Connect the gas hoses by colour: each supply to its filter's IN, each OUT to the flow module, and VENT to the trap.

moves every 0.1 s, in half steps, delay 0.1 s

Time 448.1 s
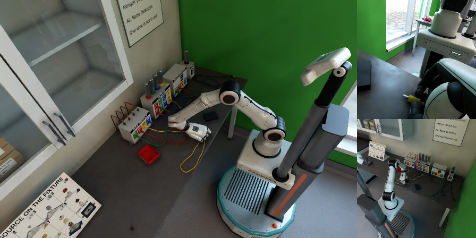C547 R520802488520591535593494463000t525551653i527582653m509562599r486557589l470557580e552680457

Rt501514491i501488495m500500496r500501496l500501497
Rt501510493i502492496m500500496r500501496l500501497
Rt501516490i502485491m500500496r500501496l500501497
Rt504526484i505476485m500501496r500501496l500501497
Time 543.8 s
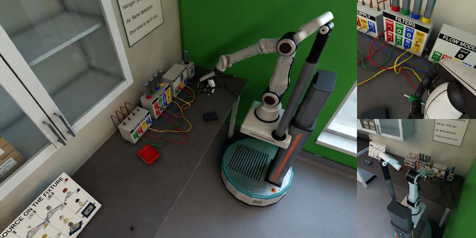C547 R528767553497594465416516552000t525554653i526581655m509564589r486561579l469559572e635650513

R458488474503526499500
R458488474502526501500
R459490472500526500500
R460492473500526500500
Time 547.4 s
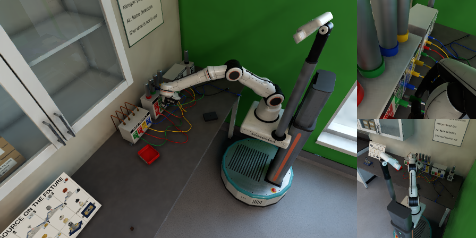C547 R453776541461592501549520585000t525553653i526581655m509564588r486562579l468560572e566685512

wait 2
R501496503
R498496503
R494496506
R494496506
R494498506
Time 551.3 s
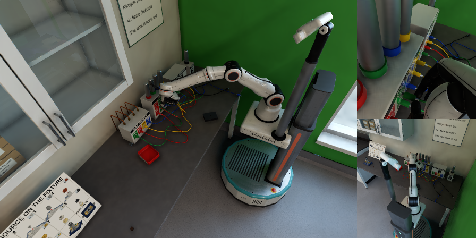C547 R451777542461592501550520584000t523553655i526582658m509562605r486557594l470556585e563688512

R479496509t504514492i503484489m500500497r500500497l501500498
R483498506t506528483i506472480m500499495r500500496l501501496
R489496503t507534479i508467476r500500496
Rt507532481m500500495r500500496l501501496
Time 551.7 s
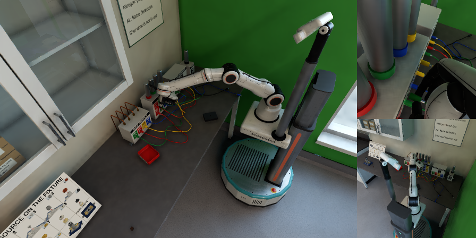C547 R448777543461592500550521584000t523554653i526582657m509561602r486557591l470556582e561691512

Rt507530483m500500495r500500496l501501497
Rr500501496l501501497
Rt508528485m500500496r500501496l500501497
Rm500500496r500501496l500500497
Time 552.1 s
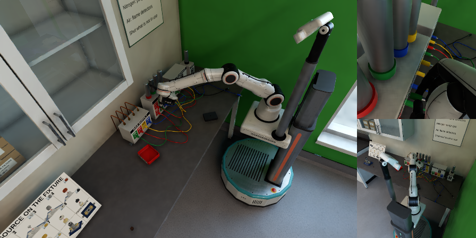C547 R448777543461592501550521584000t522556651i525582657m509561597r486557587l470557578e561691513

R492492502m500500496r500501496l500501497
R487492502m500501496r499501496l500501497
R486494501
R485494503t508527484m500502498r499502498l500501498
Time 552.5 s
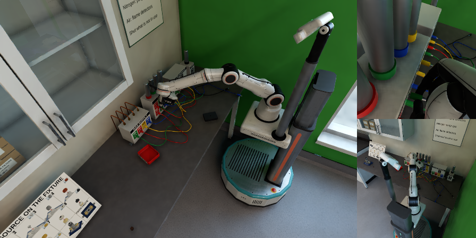C547 R447777543461592500550521584000t521557651i525583657m509562591r486559581l469559574e561692513

R485494503
hold
Rt508523489i508465475m500501499r500502499
hold
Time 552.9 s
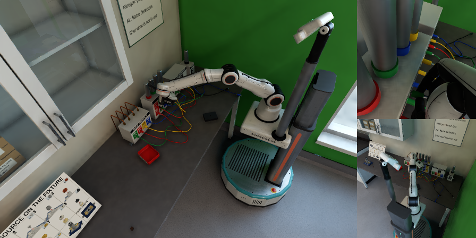C547 R446777542460592499550522584000t521562647i525584659m509563590r486560580l469559573e561692512

Rt508521490i509464473
Rt508520491i509464472
hold
R493490512
R491490511
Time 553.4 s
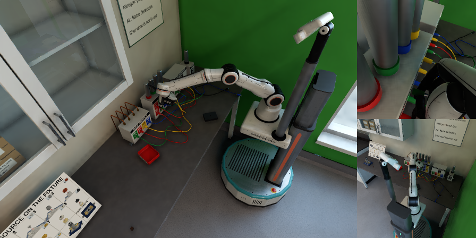C547 R446778541460592498549523584000t522566646i525581660m509564589r486561580l469559572e561692513

R490492510
R488492509
hold
hold
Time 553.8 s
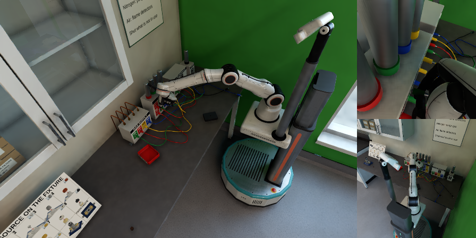C547 R446778541460591498549524584000t521567646i525581660m509564589r486561580l469559572e560692512

R498492508t508519490i509463472
R507492504t507513495i507469477m500499502r500499502l501499502
R526494503t504497504i503486489m500498509r500497505l501498505
R545496505t502483508i500503495m500499510r500495509l501498507
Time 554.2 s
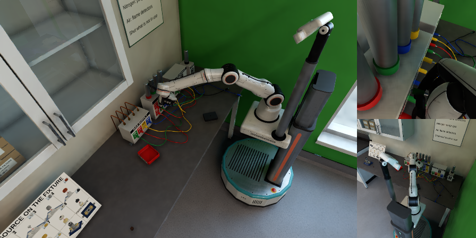C547 R446778541459591498549523584000t523566646i525580660m509563590r486561581l469559573e562690512

R545496505t501481508i500507496m500499509r500497511l501497509
R528490504t501483505i499511499m500500506r500499509
Rt500492502m500500504r500501506l501498504
Rt500498500i500502500m500500503l500500502
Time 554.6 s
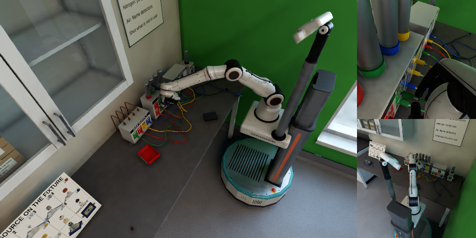C547 R453777542460592500549521585007t525546655i525587656m509562601r486557593l470555583e565685512

Rt500502500i500499501m500500503r500500501
Rt500502500m500500503
Rt500505500i500498500
R503492499t499505500i500495500
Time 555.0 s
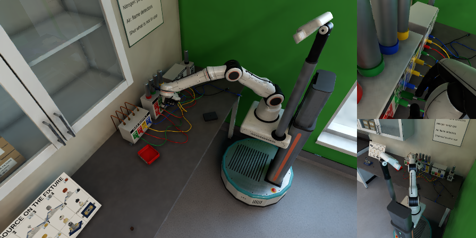C547 R453778541461592501549520585007t525546655i525587657m509562605r486557594l470555584e565685512

R501488498i500495500
R495488502t500503500i501495500
R487494506t500503500i500495500
R484498507i500499500
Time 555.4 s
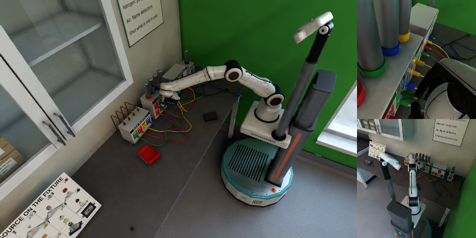C547 R451776542461592501549520584000t524552655i526582657m509562605r486557594l470555584e564687512

R483498506t500504499
R481496505t501505497i501492496m500500499r500500499
R483498506t503518490i504478488m500500496r500500496l501501497
R489496503t505528482i507468478m500499495l501501496
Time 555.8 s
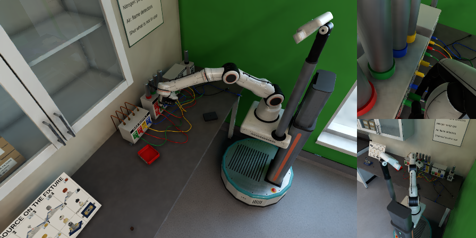C547 R448777543461592501550520584000t524554654i525583658m509562605r486557594l470555584e562690512

Rt507530481i506465474m500500495r500500496
Rt506529482i500466475m500500495r500500496l501501496
Rm500500496r500500496
Rm500500496r500500496l501501497
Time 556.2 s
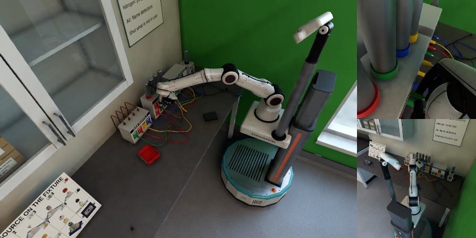C547 R447777543461592500550521584000t521557651i526582658m509562597r486557588l470557579e561691513

Rm500500496r500501496l500501497
hold
R496490502t508526485i508465475m500500496r499501496l500501497
R494490503
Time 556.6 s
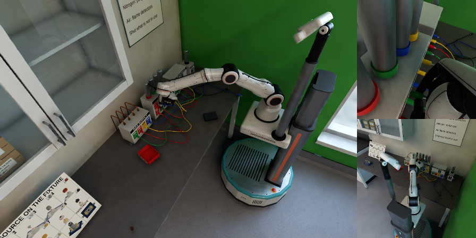C547 R447777542460592499549522584000t522560650i526582658m509562593r486558584l470558575e561691513

R491490504m500501497r499501497l500501497
R490492506
R491490511t507524486i509464471m500502498r500502498
hold
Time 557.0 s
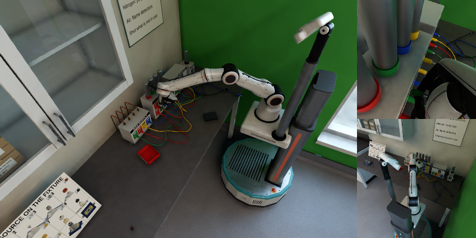C547 R446777541460591497549524584000t522564649i525580659m509564590r486559581l469559573e561691513

hold
Rr500502498
Ri509464472r500501499
R500490509t506516492i507471479m500499503r500500502l501499502
R507492504t504498500i503489490m500498510r500499505l502497504
R524494502t502484505i500504496m500498509r500499508l501497510
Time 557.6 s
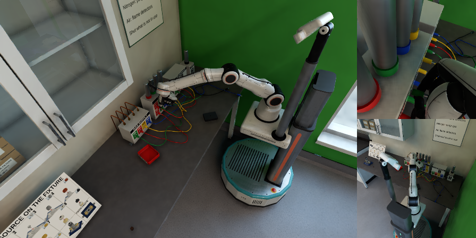C547 R446777541459591498549524584000t523563650i525580660m509563593r486560582l470558574e561690512

R539498499t502482505i500508496r500498506l500498506
R539496499t500482505i499509497m499500505r499499505l500499504
R524496498t500492502m499500505r500500503l500500503
Rt500499500i500501500r500500503
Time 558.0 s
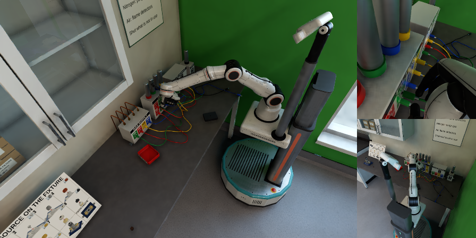C547 R453777541460592500549521585010t524544655i525589656m509562601r486559589l469556582e565685512

Ri500499501m500500503r500500503
Ri500498501m500500503l501500502
Rt500501500r500499502
Rt500501500
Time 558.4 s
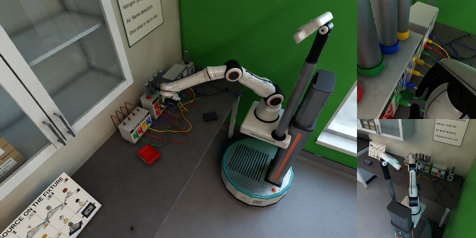C547 R453778541461592501549520585007t525546654i525588657m509561605r486558593l470556584e565685512

Ri500498499r500499501
R502494501t500504500i501494500
R502488501t500504500
R498488503t500504500
R490492506t500503500i500494500
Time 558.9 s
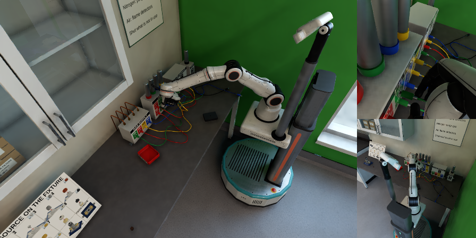C547 R453777541461592501549520585002t525549655i526583657m509561605r486557593l470556585e565685512

R484498507t500503500i500494500
R483500506t500503500i500499499
R481498505t501501499i501496497
R483496506t503515492i504483489m500501497r500500497l500500497
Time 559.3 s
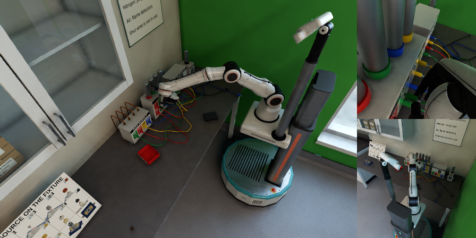C547 R450776542461592501550520584000t524550655i525582659m509561605r486557593l470556585e563689512

R488496505t504526484i506471481m500499495r500500496l501500496
Rt506532480i507466475m500500495r500500496
Rt506530482i506466476m500500495r500500496l501501496
Rm500500495r500500496
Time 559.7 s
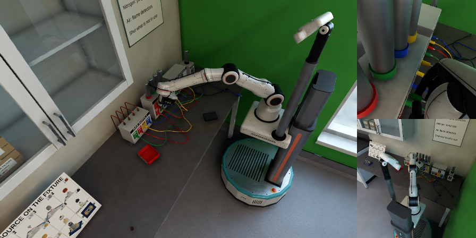C547 R447777543461592500550521584000t523554652i526581657m509561600r486557589l470556581e561691513

Rm500500496r500501496l501501497
R494492503t507528484m500500496r500501496l500501497
R491494504m500500496r500501496l500501497
R490494506
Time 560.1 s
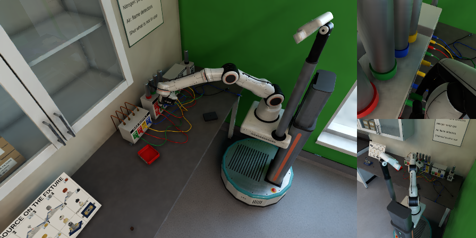C547 R447777543461592500550521584000t523555652i526581657m509562595r486558585l470557577e561691513

R488494505t507528483i508467477m500501496r499501496l500501497
R487494506
hold
Rm500502498r500502499l500501498
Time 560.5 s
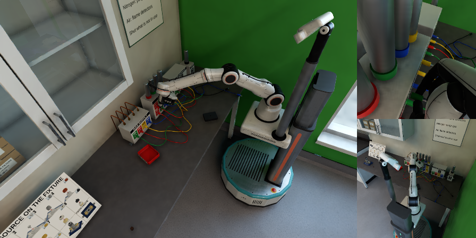C547 R447777543460592500550522584000t522556651i526582657m509562591r486559581l469558574e561692513

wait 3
R489494507
hold
R489496507
hold
hold
R486496508
hold
Rt508527485i508465476r499501499
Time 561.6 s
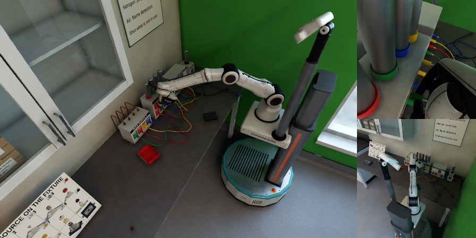C547 R447777543460592499550523584000t521556651i525582657m509564589r486560580l469559572e561692513

hold
hold
R488496509t508527485i508464474
hold
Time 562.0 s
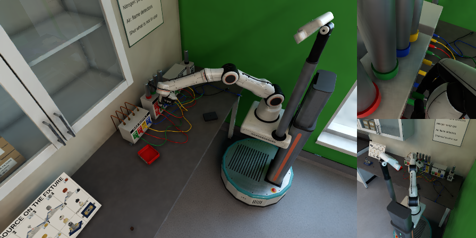C547 R446777542460591498550523584000t521559650i525582659m509564589r485561579l469560572e561692513

hold
R489498512
R487498511
hold
R487498511
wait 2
R493500508
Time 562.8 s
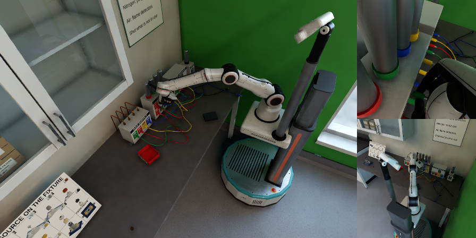C547 R446777542459591498550524583000t520560650i525583659m509564589r485561579l469560572e560692513

R500500504
R500498504
R500498504
hold
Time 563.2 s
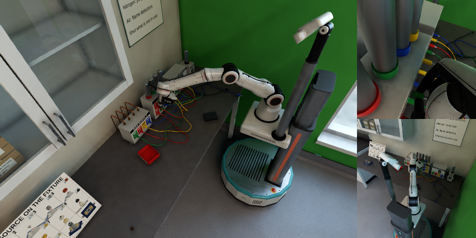C547 R446777542459591498549524584000t521560650i525582659m509564589r485561579l469560572e561691513

hold
R501498503t508522488i508466476m500499502r500500501l501499501
R502498501t505509496i504480486m500498507r500499502l501498505
R502498501t503493503i501498495m500498512r501497508l502497510
R502496504t501486505i499506497m500500509r500497512l501498507
R510492503512500495500t500484506i495506496m500501510r500498512
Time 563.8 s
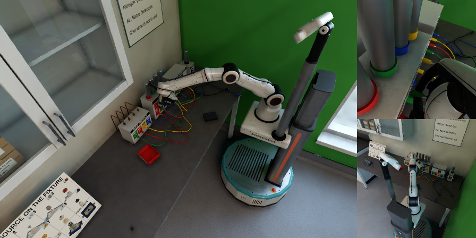C547 R447777542460591498549524584000t524559650i528583659m509562597r486559585l469557579e562690513

R523492497513500494500t501485505i498504497m500500509r500499509l500500502
R530494492511500493500t501490503m500500504r500500503l500500502
R531492494510500494500t500499500i500499500m500499501l500500502
R520494497t500503499r500500499l501500502
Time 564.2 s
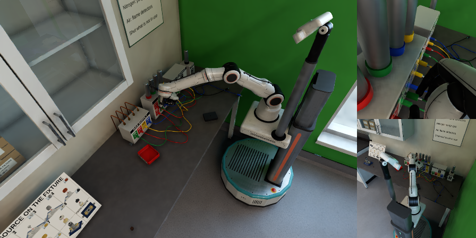C547 R451776542463593504549516585013t525541656i525589656m509562606r486557595l469556582e564687511

Rt500505499
Rt500503499
Rl500499501
Rt499501499i500498500l500499501
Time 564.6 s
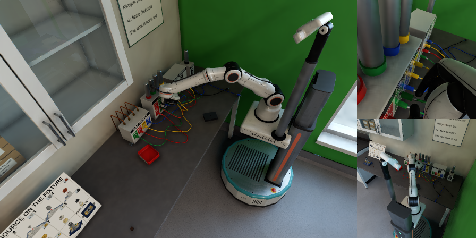C547 R453776541464593506550514586007t525546655i525588656m509561605r486557594l470556584e564687510

Rt500504500i501495500
hold
Rt500504500i500495500
Rt500503500i500495500
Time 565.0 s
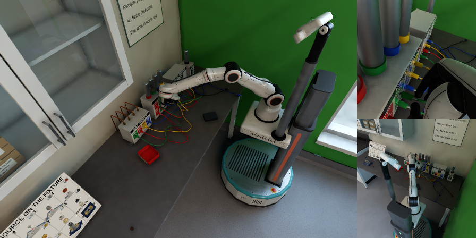C547 R453776541464593506550514586001t525550655i526583656m509561605r486557594l469555584e564687510

Rt500503500
Rt500503500i501495500
Rt500504500i501495500
Rt500504500i500500499
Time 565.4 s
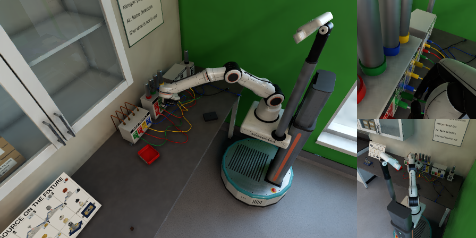C547 R453776541464593506550514586000t524553655i526579657m509561605r486557594l469555584e564687510

Rt501505498i501494497r500500499
Rt503518490i504481489m500500496r500500496l501501497
Rt505529482i507470480l501501496
Rt505532478i507468476m500500495r500500496
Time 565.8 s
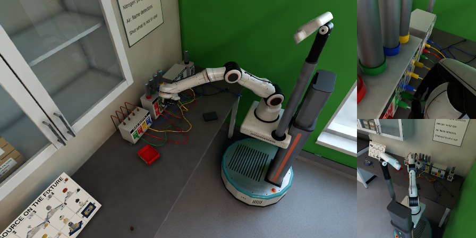C547 R453776541464593506550514586000t525556654i526577656m509561602r486557591l470556582e564687510

R495496504t505532479i507469477m500500495r500500496l501501496
R487496506r500500496
R480496507i507470478m500500496r500501496l501501497
R473494510m500500496r500501496l500501497
